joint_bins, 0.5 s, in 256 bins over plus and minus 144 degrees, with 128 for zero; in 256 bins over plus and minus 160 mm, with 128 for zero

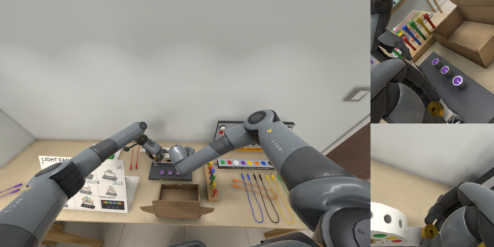R joints 76 34 -113 98 43 -76 142, 544 -88 113, -1 0 -100, 76 -65 0, 21, tips 17 28 123, 25 66 124, 6 66 124, -13 40 66. L joints 55 30 -61 56 104 -73 -90, 580 96 113, -1 0 -100, 40 92 -1, 20, tips 17 -26 124, 25 -64 125, 6 -63 125, -13 -40 67. Torso joints 820. Base. Camera 133 -14 782, 73 -13 -67, -17 -99 0

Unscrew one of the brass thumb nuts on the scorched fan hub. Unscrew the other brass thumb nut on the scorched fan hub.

130 132 123 131 119 138 120 7 129 135 126 127 124 127 128 124 127 128 128 125 124 135 128 140 124 140 147 6 130 113 123 127 133 126 128 134 125 128 128 123 128 128 128 128
